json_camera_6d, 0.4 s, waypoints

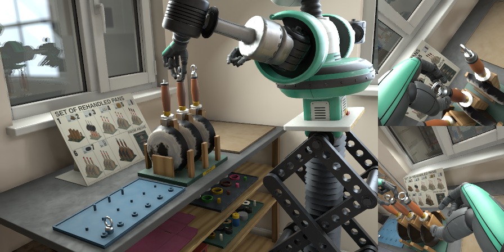R 192 -271 1450, -47 67 -58, -82 -10 56, 21, tips 14 22 125, 15 72 126, 6 43 74, -10 40 66, -22 39 59. L -33 -187 1270, 8 96 25, 51 18 -84, 26, tips 15 -27 124, 24 -68 125, 7 -68 125, -10 -39 63, -22 -41 57. Base. Camera 490, -6 -97 -25
{"right": {"position": [0.192, -0.271, 1.450], "rotation": [-0.320, -0.740, -0.592, -0.821, -0.095, 0.563], "gripper": 0.021, "thumb": [0.014, 0.022, 0.125], "index": [0.015, 0.072, 0.126], "middle": [0.006, 0.043, 0.074], "ring": [-0.010, 0.040, 0.066], "little": [-0.022, 0.039, 0.059]}, "left": {"position": [-0.033, -0.187, 1.270], "rotation": [0.858, -0.196, 0.476, 0.508, 0.181, -0.842], "gripper": 0.026, "thumb": [0.015, -0.027, 0.124], "index": [0.024, -0.068, 0.125], "middle": [0.007, -0.068, 0.125], "ring": [-0.010, -0.039, 0.063], "little": [-0.022, -0.041, 0.057]}, "base": [0.000, 0.000, 0.000]}

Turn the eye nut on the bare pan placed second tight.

{"right": {"position": [0.193, -0.271, 1.450], "rotation": [-0.322, -0.737, -0.594, -0.822, -0.093, 0.562], "gripper": 0.021, "thumb": [0.014, 0.022, 0.125], "index": [0.015, 0.072, 0.126], "middle": [0.006, 0.043, 0.074], "ring": [-0.010, 0.040, 0.066], "little": [-0.021, 0.040, 0.059]}, "left": {"position": [-0.033, -0.187, 1.270], "rotation": [0.159, -0.268, 0.950, 0.984, -0.031, -0.174], "gripper": 0.027, "thumb": [0.015, -0.026, 0.124], "index": [0.024, -0.068, 0.125], "middle": [0.007, -0.068, 0.125], "ring": [-0.010, -0.039, 0.065], "little": [-0.021, -0.039, 0.059]}, "base": [0.000, 0.000, 0.000]}
